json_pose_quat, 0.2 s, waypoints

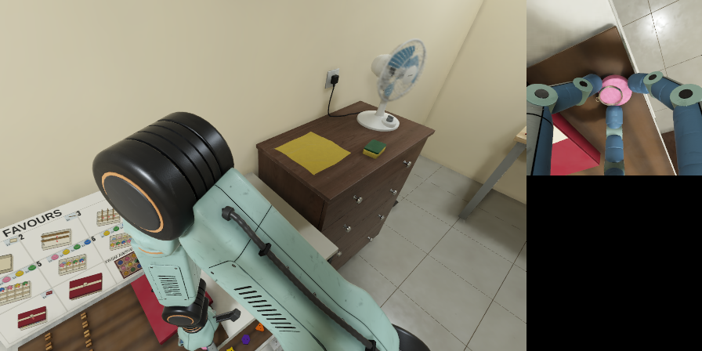R 292 159 24, 0 0 -100, -60 80 0, 30, tips 0 -22 147, 21 12 147, -20 12 147. Base. Camera 36 159 779, 61 -46 -65, -60 -80 0
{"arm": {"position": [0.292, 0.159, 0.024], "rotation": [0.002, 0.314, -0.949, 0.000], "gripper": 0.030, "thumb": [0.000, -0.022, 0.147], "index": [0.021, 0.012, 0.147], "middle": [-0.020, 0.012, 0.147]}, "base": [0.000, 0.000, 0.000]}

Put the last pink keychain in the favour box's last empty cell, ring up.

{"arm": {"position": [0.294, 0.156, 0.038], "rotation": [0.003, 0.315, -0.949, -0.001], "gripper": 0.014, "thumb": [0.000, -0.017, 0.145], "index": [0.014, 0.008, 0.144], "middle": [-0.013, 0.008, 0.144]}}
